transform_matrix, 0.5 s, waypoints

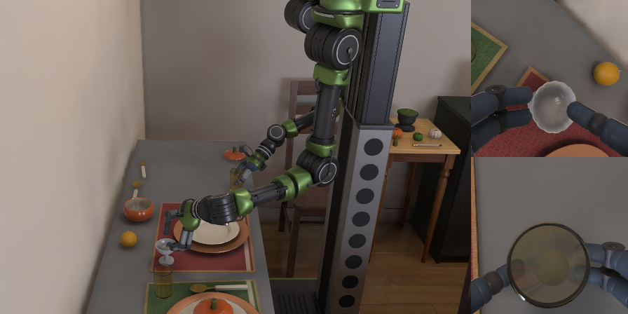R 306 -153 808, 63 -11 -77, -17 -98 -1, 46, tips 0 -32 129, 12 32 131, -12 31 131. L 537 325 858, 58 -4 -81, 43 -83 35, 31, tips 0 25 129, 12 -24 131, -12 -23 130. Base. Camera 432 1612 1768, -6 -90 -44, -100 5 4
right matrix: 0.758 -0.175 0.628 0.306 -0.138 -0.985 -0.107 -0.153 0.637 -0.005 -0.771 0.808; gripper: 0.046; thumb: 0.000 -0.032 0.129; index: 0.012 0.032 0.131; middle: -0.012 0.031 0.131
left matrix: 0.691 0.428 0.582 0.537 0.550 -0.834 -0.039 0.325 0.469 0.347 -0.812 0.858; gripper: 0.031; thumb: 0.000 0.025 0.129; index: 0.012 -0.024 0.131; middle: -0.012 -0.023 0.130
base: 0.000 0.000 0.000

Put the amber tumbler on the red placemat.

right matrix: 0.770 -0.028 0.638 0.366 -0.025 -1.000 -0.014 -0.114 0.638 -0.005 -0.770 0.845; gripper: 0.031; thumb: 0.000 -0.025 0.127; index: 0.012 0.026 0.129; middle: -0.012 0.026 0.129
left matrix: 0.796 0.345 0.498 0.602 0.364 -0.929 0.063 0.273 0.485 0.131 -0.865 0.886; gripper: 0.074; thumb: 0.000 0.046 0.146; index: 0.012 -0.045 0.147; middle: -0.012 -0.045 0.147
